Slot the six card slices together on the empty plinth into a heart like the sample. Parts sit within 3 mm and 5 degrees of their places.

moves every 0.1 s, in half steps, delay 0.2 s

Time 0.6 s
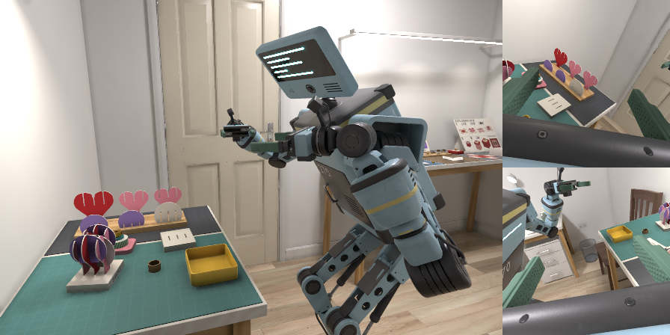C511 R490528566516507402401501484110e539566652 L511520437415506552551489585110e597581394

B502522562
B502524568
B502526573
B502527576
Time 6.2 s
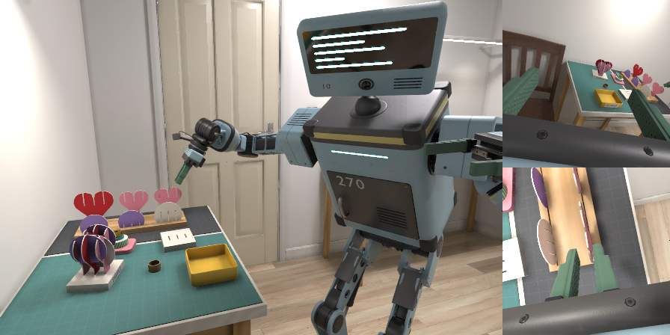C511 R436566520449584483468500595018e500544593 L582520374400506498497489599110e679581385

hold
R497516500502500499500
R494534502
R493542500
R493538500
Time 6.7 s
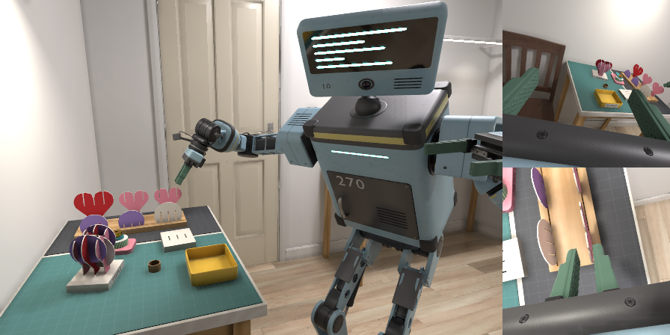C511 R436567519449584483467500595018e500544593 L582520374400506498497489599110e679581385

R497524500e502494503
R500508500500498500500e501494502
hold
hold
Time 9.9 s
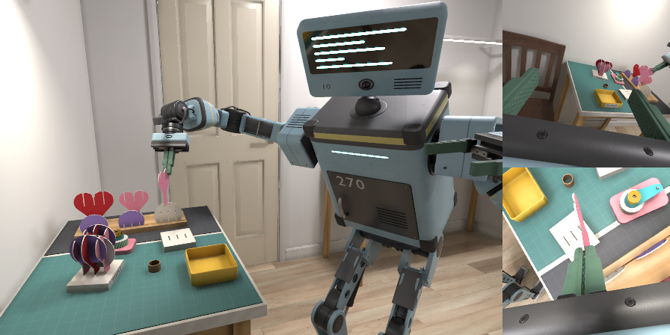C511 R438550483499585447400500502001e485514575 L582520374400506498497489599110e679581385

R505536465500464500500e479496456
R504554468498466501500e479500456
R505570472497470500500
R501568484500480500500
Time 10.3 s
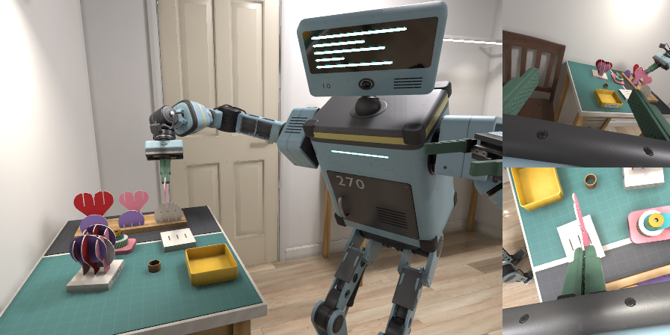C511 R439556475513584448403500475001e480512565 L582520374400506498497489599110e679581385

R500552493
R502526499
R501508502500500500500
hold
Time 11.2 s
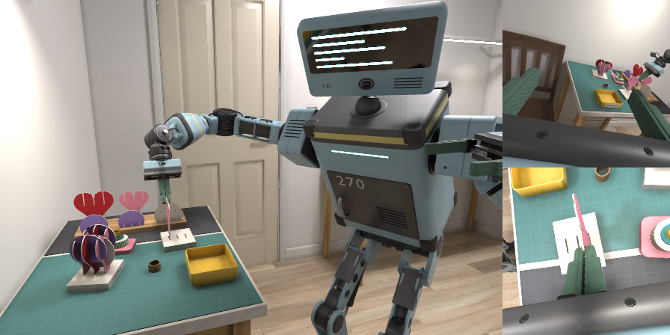C511 R439569472520584450407500463001e477514559 L582520374400506498497489599110e679581385

R500508500
R500506500
R500506500
R500510500
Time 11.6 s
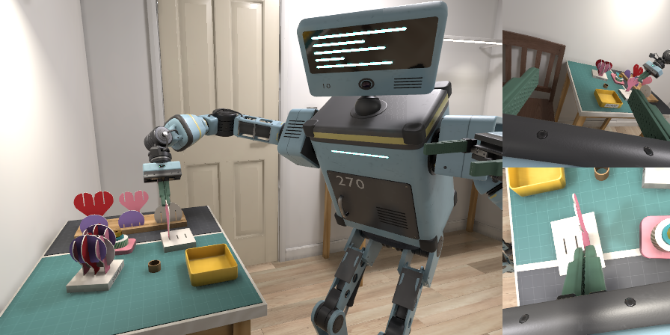C511 R439571471520584450407500463001e477515558 L582520374400506498497489599110e679581385

R500512500
R500512500
R502510499
R502506499
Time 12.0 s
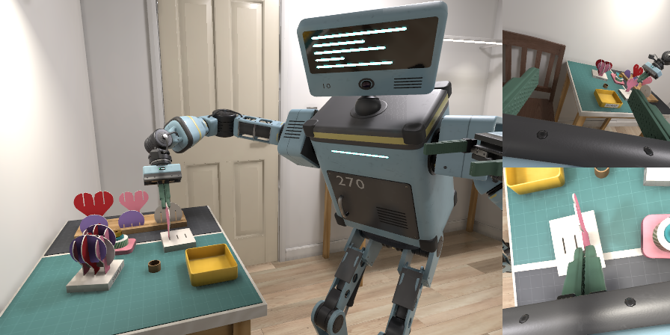C511 R439573471520584450407500463001e477515558 L582520374400506498497489599110e679581385

R500502500
hold
hold
R500500500502500499517
hold
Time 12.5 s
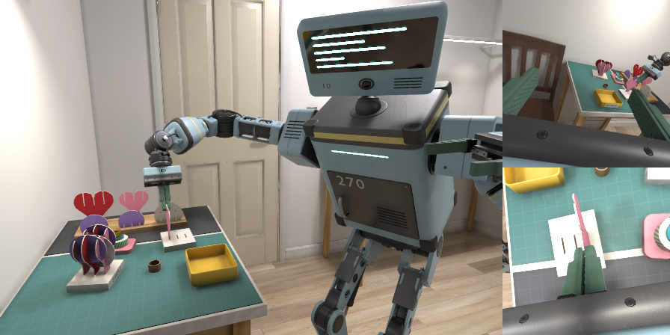C511 R439574471520584450407500463001e476516558 L582520374400506498497489599110e679581385

hold
hold
R498490501
R498472504498502501500
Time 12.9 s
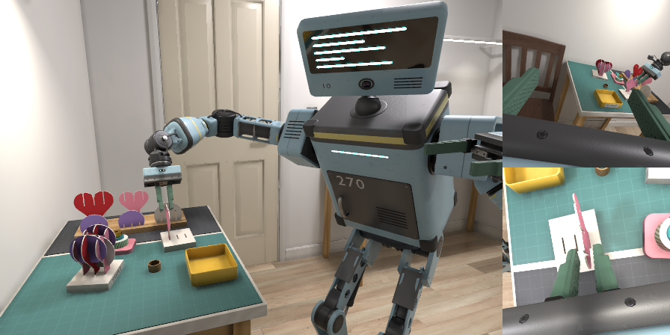C511 R439574471520585450407501463018e476516558 L582520374400506498497489599110e679581385

R491458511498510501500
R483458521500524500500
R478468528500534500500
R475482530498536501500
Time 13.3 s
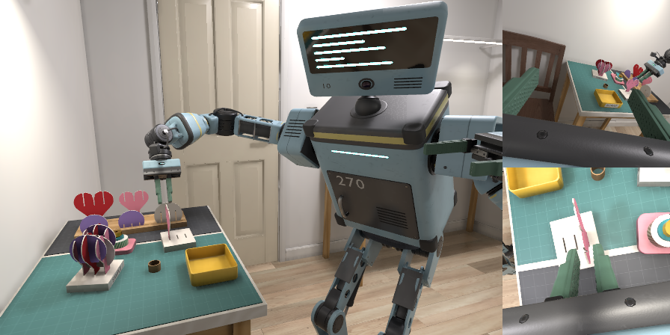C511 R438568473517584449405500469018e477514559 L582520374400506498497489599110e679581385

R473492528498536501500
R473496528500538500500
R475496527500538500500
R476498529498538501500e516516533
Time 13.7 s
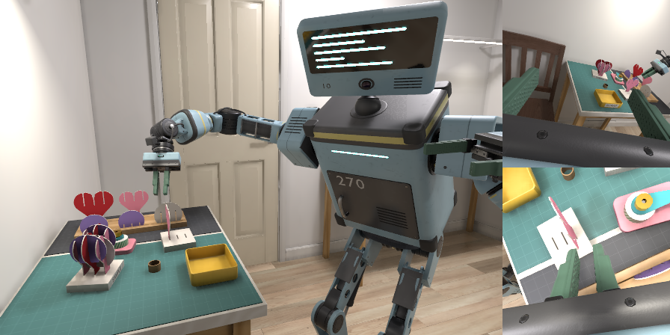C511 R432564479502584446400499496018e481514567 L582520374400506498497489599110e678581385

R475496530498538501500e513520530
R475496530498536501500
R476496529498536501500
R476498532500538500500
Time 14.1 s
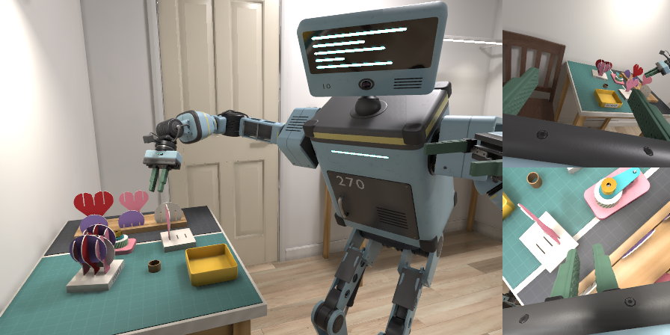C511 R427563486486583447403499524018e484517574 L582520374400506498497489599110e679581385

R476496532500538500500
R476498532500538500500
R476498529498538501500
R476496532500538503500
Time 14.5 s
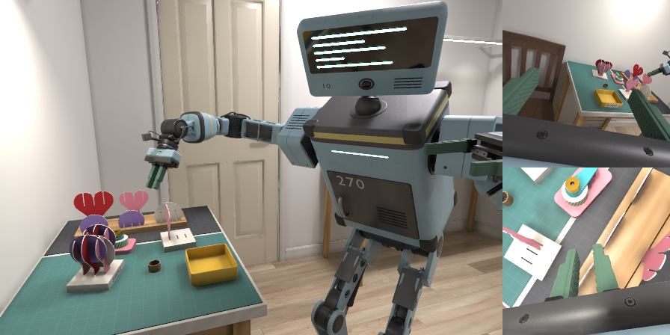C511 R421563492472583452413499550018e486520578 L582520374400506498497489599110e679581385

R477496533500536500500
R477496530500536500500
R476498532500538500500
R477498533498538501500
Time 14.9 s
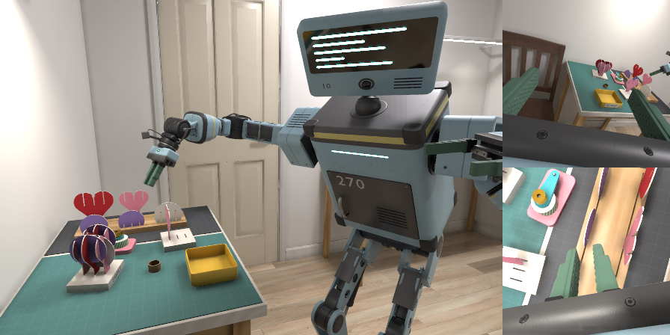C511 R416562499459583461431499572018e487521580 L582520374400506498497489599110e679581385

R478498535498538501500
R478498532498536501500
R481504528501532502500
R488514521501522502500
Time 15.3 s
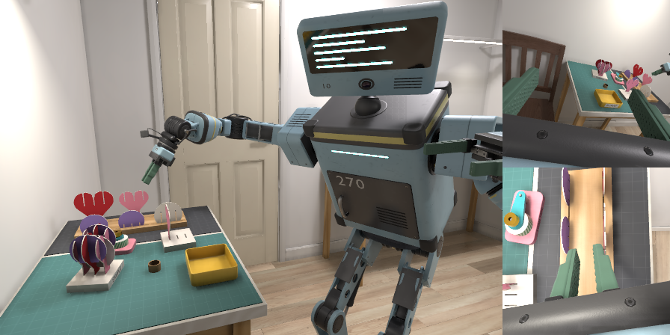C511 R411561506449582474453500589018e488522581 L582520374400506498497489599110e679581385

R494516512500512500500
R498510504
hold
R500500500
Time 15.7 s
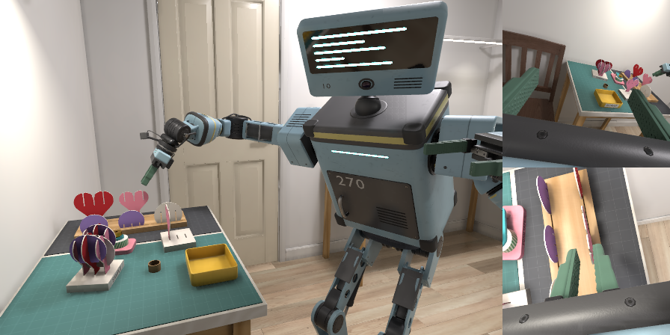C511 R409564510446582481467499594018e488522581 L582520374400506498497489599110e679581385

hold
R498506501
R497514500500502500500
R497528500
R494540499
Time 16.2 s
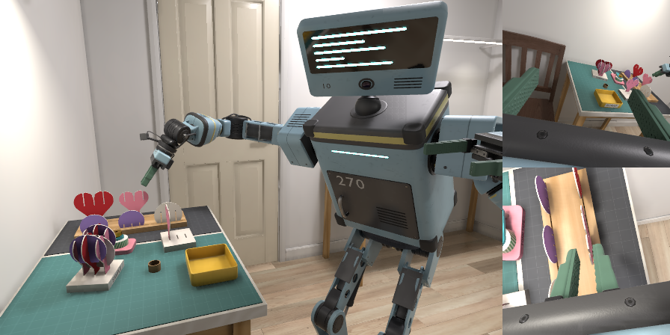C511 R409565510446582481467499594018e487522580 L582520374400506498497489599110e679581385

R494540499
R497532500
R500520500
R499508498
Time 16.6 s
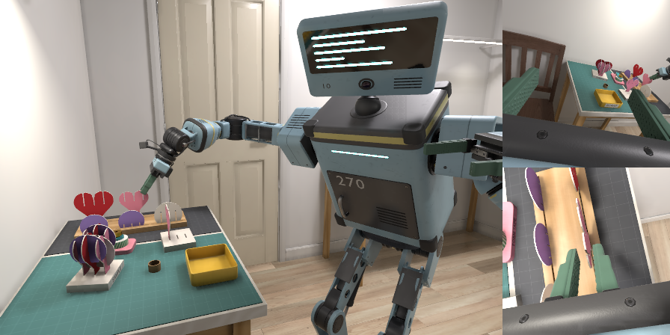C511 R408572510445582482468499595018e487522580 L582520374400506498497489599110e679581385

hold
R500500500
hold
R500500500500502500482
hold
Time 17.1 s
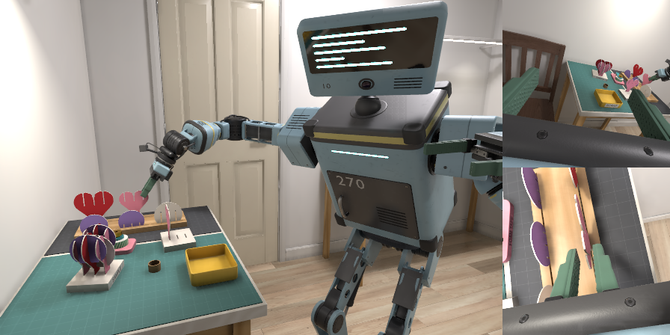C511 R408574510445582482468499595018e487522579 L582520374400506498497489599110e679581385

hold
hold
R500492500
R500476500
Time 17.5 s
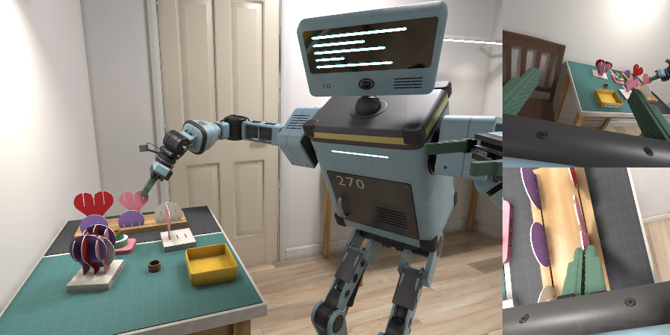C511 R407574510445582482468499595001e486522579 L582520374400506498497489599110e679581385

R503450498500496500500
R510426490500488500500
R518420480500478500500
R525434473500470500500
